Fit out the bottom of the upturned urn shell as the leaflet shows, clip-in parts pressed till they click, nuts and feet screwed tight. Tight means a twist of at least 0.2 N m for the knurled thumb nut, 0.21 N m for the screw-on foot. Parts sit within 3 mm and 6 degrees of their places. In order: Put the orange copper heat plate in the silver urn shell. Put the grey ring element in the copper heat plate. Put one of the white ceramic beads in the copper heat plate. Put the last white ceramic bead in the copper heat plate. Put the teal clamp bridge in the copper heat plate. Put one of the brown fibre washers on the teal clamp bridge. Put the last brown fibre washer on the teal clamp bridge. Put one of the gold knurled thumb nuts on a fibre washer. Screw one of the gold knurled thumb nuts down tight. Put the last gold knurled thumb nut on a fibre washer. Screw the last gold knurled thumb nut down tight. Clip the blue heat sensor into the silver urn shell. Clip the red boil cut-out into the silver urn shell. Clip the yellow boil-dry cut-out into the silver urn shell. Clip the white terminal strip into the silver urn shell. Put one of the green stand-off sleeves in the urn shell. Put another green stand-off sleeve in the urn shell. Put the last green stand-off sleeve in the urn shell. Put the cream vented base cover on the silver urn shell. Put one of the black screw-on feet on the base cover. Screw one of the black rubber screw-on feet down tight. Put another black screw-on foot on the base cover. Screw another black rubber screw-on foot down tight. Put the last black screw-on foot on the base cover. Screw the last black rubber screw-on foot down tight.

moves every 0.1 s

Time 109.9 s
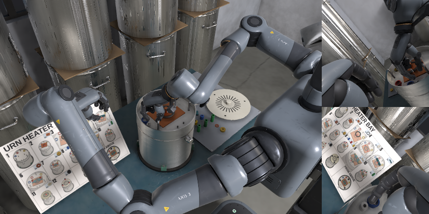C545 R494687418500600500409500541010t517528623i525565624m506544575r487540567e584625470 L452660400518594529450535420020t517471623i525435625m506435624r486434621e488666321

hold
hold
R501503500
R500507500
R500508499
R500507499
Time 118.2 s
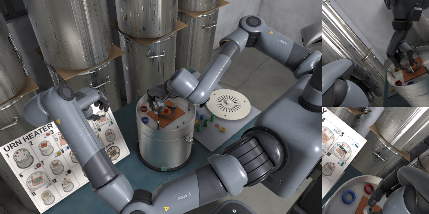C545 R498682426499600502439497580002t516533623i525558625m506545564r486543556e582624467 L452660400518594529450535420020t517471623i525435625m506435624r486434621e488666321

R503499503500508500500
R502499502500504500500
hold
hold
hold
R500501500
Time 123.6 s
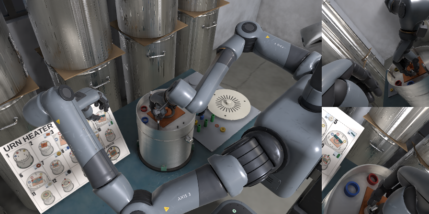C545 R499692427498600502446497584003t516533623i525558625m506545564r486543556e580629467 L452660400518594529450535420020t517471623i525435625m506435624r486434621e488667321

Rt500499500i500501500
Rt500498500i500501500
Rt500498500i500502499
Rt500497500i500503500
Rt500496500i500504500
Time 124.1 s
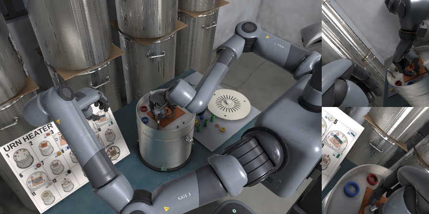C545 R499692427498600502446497584007t515530623i525561625m506545564r486543556e580629467 L452660400518594529450535420020t517471623i525435625m506435624r486434621e488667321

Rt500495500
hold
Rt501497500
R500495500
R500486499
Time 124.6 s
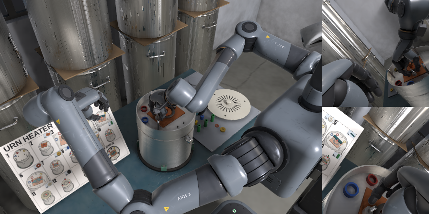C545 R499690427498600502446497584012t516526623i525564625m506545564r486543556e580629467 L452660400518594529450535420020t517471623i525435625m506435624r486434621e488667321

R500474499t500501501i500501500m500499504r500499503
R501465500i500502500m500499507r500499505
R501465500m500498507r500499505
R500473500m500500506r500499505
R500484500t501500500m500500505r500499505
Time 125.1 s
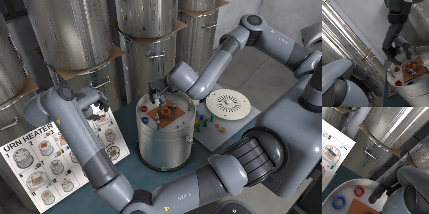C545 R499675427498600502446497584011t516527624i525566625m506543572r487541562e582623467 L452660400518594529450535420020t517471623i525435625m506435624r486434621e488667321

R500493500r500499505e501494499
hold
hold
hold
Rt500499500i500502500
Rt499491501i501512502
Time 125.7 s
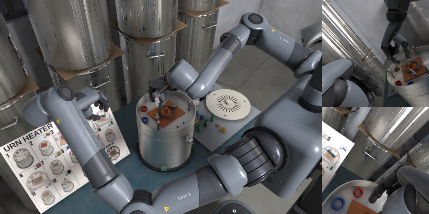C545 R499674427498600503446497584012t517527624i525567625m506544574r487541566e582621467 L452660400518594529450535420020t517471623i525435625m506435624r486434621e488667321

Rt499477502i502525502
R500500500t500468500i503534499
Rt501472498i502526497
Rt501480496i502516496
hold
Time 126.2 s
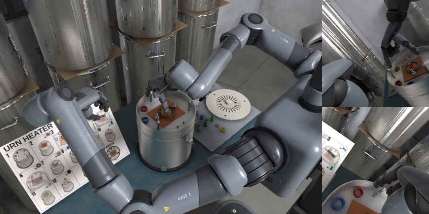C545 R499674427498600503446497584066t517491623i529603624m506544574r487541566e582621466 L452660400518594529450535420020t517471623i525435625m506435624r486434621e488667321

Ri500503499
hold
Rt500508502i500494502
R503500505500497500500t500514502i499487502
R505500511500493500500t500516498i499484499
R509500519499488500500t500512495i499488497
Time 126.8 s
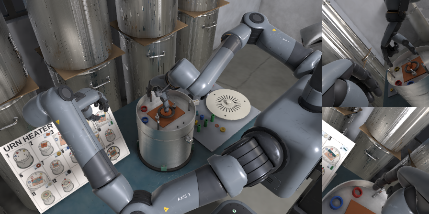C545 R500674429498600503442497581052t517500624i528593625m506544574r487541566e584621469 L452660400518594529450535420020t517471623i525435625m506435624r486434621e488667321

R512500526499484499500t500510489i499490490
R513500529500482499500t500512486i499489485
R513500530500481500500t500511489i499489488e539501525
R513500529500481500500t500506497i500495497
R513501528500481500500t500502499i500499500m500500499r500500499
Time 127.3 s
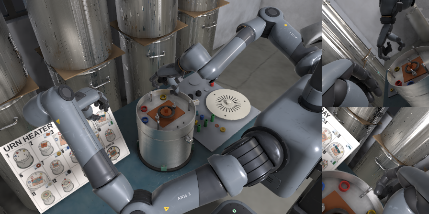C545 R506674444498600502418498557027t517517609i527576610m506544575r487541566e604623482 L452660400518594529450535420020t517471623i525435625m506435624r486434621e488667321

R512502528499481500500t500502499i500498499m500500501r500499500
R511504528499481500500t500501498i500499497
R510507527500481500500t500502498i500499498m500500501r500500501
R510509525500482499500t500500499i500498499
R509511524500482499500t500502499i500496499m500500498r500500499
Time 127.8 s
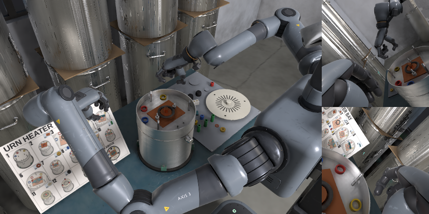C545 R512677459498600501403498524024t517519607i527575609m506544575r487540567e622627489 L452660400518594529450535420020t517471623i525435625m506435624r486434621e488667321

R509512524500481500500t500504500i499494499m500500497r500500497e522502503
R508514523499481500500t500501500i500499500m500501500r500499500
R507516522500481500500i500501501m500500501r500500501
R506519521500481500500m500500502
R506521519500481500500
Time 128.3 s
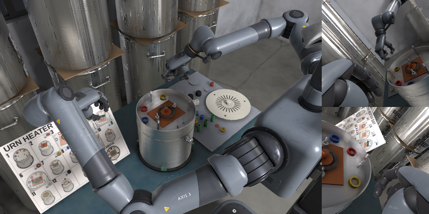C545 R517685471498600501401498487021t517520607i526572609m506544575r487540566e631630490 L452660400518594529450535420020t517471623i525435625m506435624r486434621e488667321

R505523518500481500500
R505524518500481500500
R505526517500481500500
R504526516501481500500
R505527515501481499500
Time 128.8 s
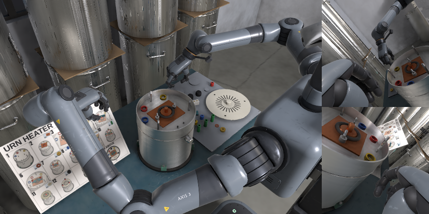C545 R519699481498600500412498453022t517520607i526572609m506544575r487540567e629638490 L452660400518594529450535420020t517471623i525435625m506435624r486434621e488667321

R505527514500481499500e488515499
R506527512500481500500
R506527510501481500500
R507527509501481500500
R507528507500481500500
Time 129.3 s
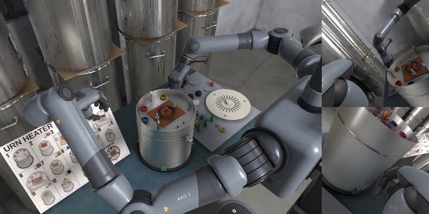C545 R523715487499600500434499425022t517520607i526572609m506544575r487540567e622648489 L452660400518594529450535420020t517471623i525435625m506435624r486434621e488667321

R507528506500481499500
R508529504501481499500
R508528503501481500500e482512492
R509529502501481500500e482511491
R509528500501482500500
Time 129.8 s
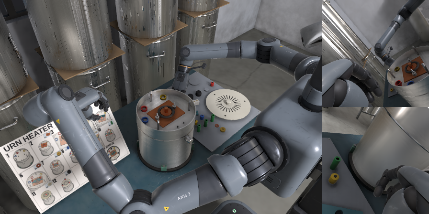C545 R527731489499600500466499406022t517520607i526572609m506544575r487540567e612657485 L452660400518594529450535420020t517471623i525435625m506435624r486434621e488666321

R509527499500483499500
R507521499500487499500
R505514499500491500500
R503506499501495500500
hold
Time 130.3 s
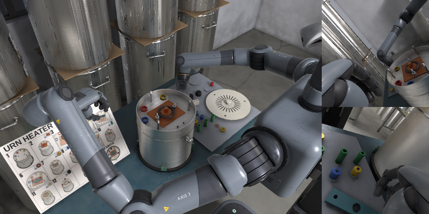C545 R531741489500600500487500401022t517520607i526572609m506544575r487540567e606662481 L452660400518594529450535420020t517471623i525435625m506435624r486434621e488666321

R500500500
hold
R500501500
R503505498
R506511495
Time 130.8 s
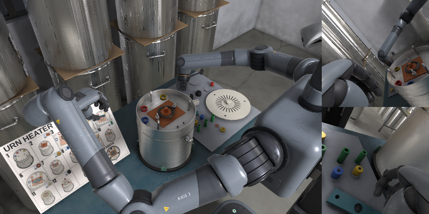C545 R532742488500600500487500401022t517520607i526572609m506544575r487540567e607662482 L452660400518594529450535420020t517471623i525435625m506435624r486434621e488666321

R507518494
R506522496
R503520498
R501515499
R500508499e496501498
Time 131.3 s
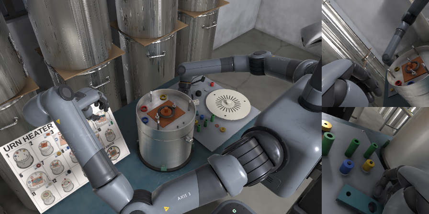C545 R534752486500600500487500401022t517520607i526572609m506544575r487540567e607667480 L452660400518594529450535420020t517471623i525435625m506435624r486434621e488666321

hold
hold
hold
R500500500
R500501500
hold
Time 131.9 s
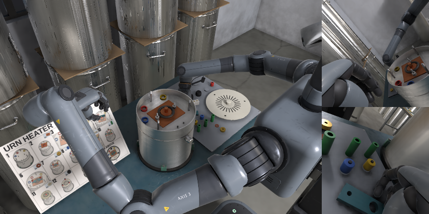C545 R534753486500600500487500401022t517520607i526572609m506544575r487540567e606667480 L452660400518594529450535420020t517471623i525435625m506435624r486434621e488666321

R500501500t500502500i500498500
Rt500504500i500495500
Rt500504500
Rt500504500i500495500
Ri500495500
Ri500495500
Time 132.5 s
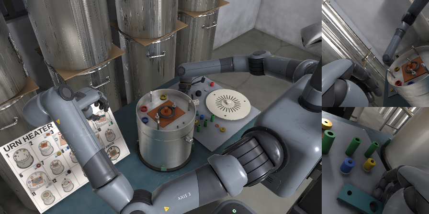C545 R534753486500600500487500401014t517524607i526566609m506544575r487540567e606667479 L452660400518594529450535420020t517471623i525435625m506435624r486434621e488666321

Rt500498500i500499499
R500501501t500502499i500497498m500500498r500500498
Rt501507498i500494496m500500497r500500497
R500502500t501508498i500493497
Rt501508498i499491497m500500497r500500497
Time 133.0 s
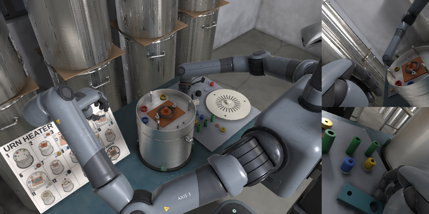C545 R534753487500600500487500401012t517526607i526565608m506544572r487540564e606667479 L452660400518594529450535420020t517471623i525435625m506435624r486434621e488666321

Rm500500497r500500497
Rt501508498m500500497
Rm500500497r500500497
hold
Rm500500497r500500497
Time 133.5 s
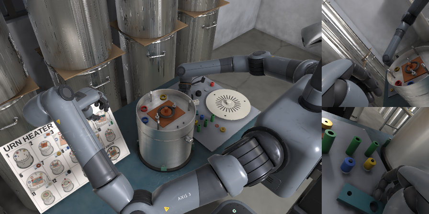C545 R534753487500600500487500401012t517526607i526565609m506544568r487540560e606667479 L452660400518594529450535420020t517471623i525435625m506435624r486434621e488666321

hold
R500499500m500500497r500501498
R500494500
R500487499
R500482498500501500500m500501498r500501499
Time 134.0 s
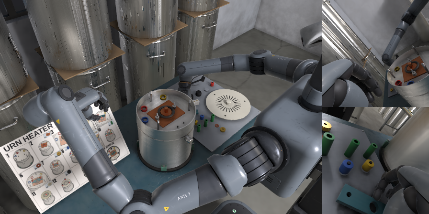C545 R533750486500600500487500401012t517526608i526565609m506544565r487541557e607666480 L452660400519594529450535420020t517471623i525435625m506435624r486434621e488667321

R501479498500503500500
R500477498500509500500
R499474498500514500500
R499471496499517500500e524483512
R499470496499519500500
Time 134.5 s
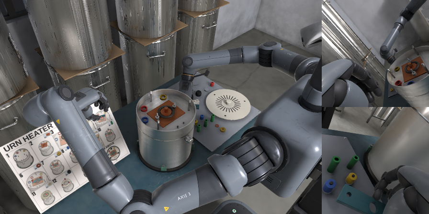C545 R533737485500600500468500405012t517526608i526565609m506545563r487542557e617659486 L452660400519594529450535420020t517471623i525435625m506435624r486434621e488666321

R499469496499519500500
R498469496499519500500
R498469496500519500500
R499470496500519500500
R499470496500519500500e517477504
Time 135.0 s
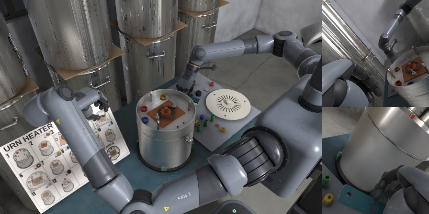C545 R532720483500600500436500423012t517526608i526565609m506545563r487542557e630650490 L452660400519594529450535420020t517471623i525435625m506435624r486434621e488666321

R498469496499518500500
R498469496499518500500
R498470496500519500500
R499469496500519500500
R499469496500519500500
